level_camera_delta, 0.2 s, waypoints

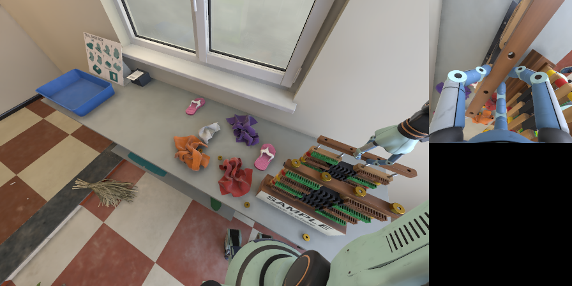R 558 488 261, 1 100 1, -47 1 -88, 31, tips 0 -27 147, 18 12 146, -18 12 146. Base. Camera 774, 0 84 55, 100 0 0

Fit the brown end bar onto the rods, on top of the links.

R501515502500500500485t500510497i500494499m500494499 B500500500
